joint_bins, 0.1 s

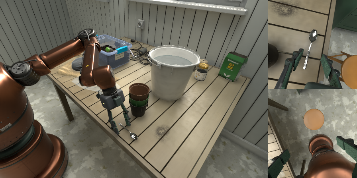R joints 159 41 -97 66 -40 107 -120, 508 48 386, 0 0 -100, 0 -100 0, 138. L joints 83 107 -64 124 89 -63 40, 652 453 33, 37 -2 -93, -5 -100 0, 61. Torso joints 122. Camera 995 171 602, -54 58 -61, 72 69 1

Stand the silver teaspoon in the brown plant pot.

128 128 128 128 128 128 128 255 127 128 128 127 128 129 127 38 128
